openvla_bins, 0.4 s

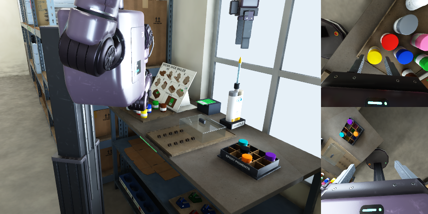R 242 -193 722, -2 94 35, -16 34 -93, 110. L -104 3 1521, -2 94 34, 36 -31 88, 56. Base. Camera 608, 1 -94 -35

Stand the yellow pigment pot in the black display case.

128 128 128 128 128 128 255 128 137 132 128 128 128 78 128 128 128
